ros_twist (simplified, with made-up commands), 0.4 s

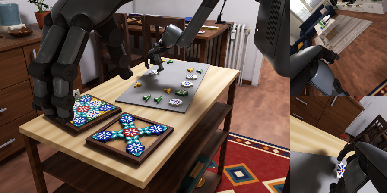R 488 -532 827, 0 0 -100, 72 -69 0, 37, tips 17 10 114, 27 83 115, 6 44 75, -13 40 67. L 429 443 1162, 0 1 -100, -49 -87 0, 96, tips 17 13 122, 29 -106 123, 6 -107 125, -18 -107 121. Base. Camera 315 716 1285, 16 -89 -44, -99 -17 -1

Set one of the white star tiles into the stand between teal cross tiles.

right_twist: {linear: {x: 0.001, y: -0.086, z: -0.036}, angular: {x: 0.00, y: 0.00, z: -0.22}}
right_gripper: {position: 0.036}
right_thumb: {thumb_x: 0.000, thumb_y: 0.000, thumb_z: 0.000}
right_index: {index_x: 0.000, index_y: 0.000, index_z: 0.000}
right_middle: {middle_x: 0.000, middle_y: 0.000, middle_z: 0.000}
right_ring: {ring_x: 0.000, ring_y: 0.000, ring_z: 0.000}
left_twist: {linear: {x: 0.000, y: 0.000, z: 0.000}, angular: {x: 0.00, y: 0.00, z: 0.00}}
left_gripper: {position: 0.096}
left_thumb: {thumb_x: 0.000, thumb_y: 0.000, thumb_z: 0.000}
left_index: {index_x: 0.000, index_y: 0.000, index_z: 0.000}
left_middle: {middle_x: 0.000, middle_y: 0.000, middle_z: 0.000}
left_ring: {ring_x: 0.000, ring_y: 0.000, ring_z: 0.000}
cmd_vel: {linear: {x: 0.000, y: 0.000}, angular: {z: 0.000}}
